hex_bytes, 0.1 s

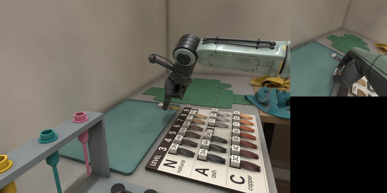R 75 277 725, -28 96 8, 31 1 95, 11, tips 19 35 148, 21 77 150, 8 54 76, -13 51 68. Base. Camera 1149, -1 32 95, 100 3 0

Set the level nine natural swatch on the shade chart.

7248C87CF80680082AFFF800800800800800800800800800800800800800800800
